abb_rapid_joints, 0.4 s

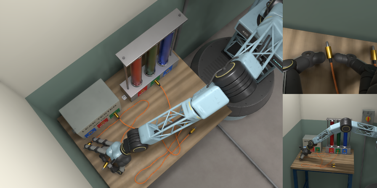R joints -13 69 -26 68 49 12 51, 1066 -40 11, 61 -13 -78, 2 -98 19, 18, tips 0 -22 158, 30 125 157, 0 20 160, -30 125 157. Torso joints 473. Base. Camera 993 134 1448, -19 -22 -96, -76 65 0
MoveAbsJ [-13.3,69.1,-25.5,67.5,48.8,12.0,51.4], vmax, fine, tool0;
g_MoveTo 17.9;
Set_thumb [0.0,-21.6,157.5];
Set_index [30.3,124.8,156.8];
Set_middle [0.0,19.6,160.1];
Set_ring [-30.3,124.7,156.9];
Set_torso [473.3];
Set_base [0.0,0.0,0.0];

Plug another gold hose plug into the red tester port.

MoveAbsJ [-13.3,69.1,-25.5,67.6,48.8,11.8,51.3], vmax, fine, tool0;
g_MoveTo 8.3;
Set_thumb [0.0,-17.1,157.7];
Set_middle [0.0,14.7,160.1];
Set_ring [-30.3,124.6,157.1];
